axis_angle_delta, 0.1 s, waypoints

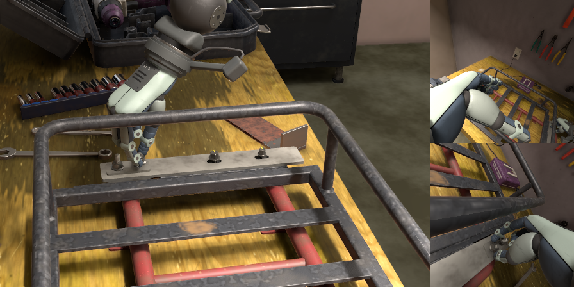R 671 -195 992, 0 0 -100, 100 3 0, 1, tips 2 30 104, 23 48 105, 6 38 57, -8 35 50. L 516 159 1351, 33 -78 -53, -86 -48 17, 81, tips 13 10 103, 18 -89 104, 3 -89 105, -11 -90 102. Camera 1046 505 1470, -50 -71 -50, -83 56 2

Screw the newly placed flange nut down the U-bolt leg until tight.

right position: 0.0 0.0 0.1; rotation: 0.11 -0.27 -0.96 0.3; gripper: 0.1; thumb: 0.8 1.0 -0.2; index: -0.5 -1.0 -0.3; middle: 0.0 0.0 0.0; ring: 0.0 0.0 0.0
left position: 0.0 0.0 0.0; rotation: 0.58 -0.81 -0.02 0.1
